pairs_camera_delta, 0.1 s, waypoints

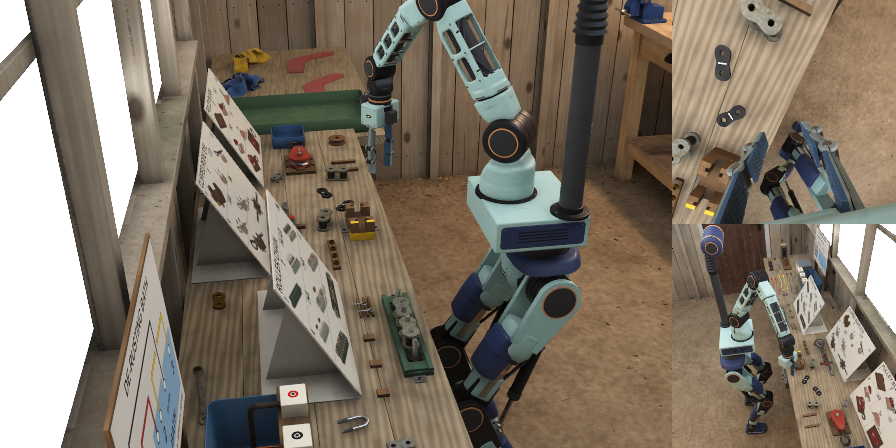R 126 -176 2276, 3 89 46, 70 -35 63, 54. Base. Camera 1007, -3 -89 -46

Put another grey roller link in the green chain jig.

position x=-1 y=+0 z=+0 | base forward=+0 left=-16 turn_left=+0.0
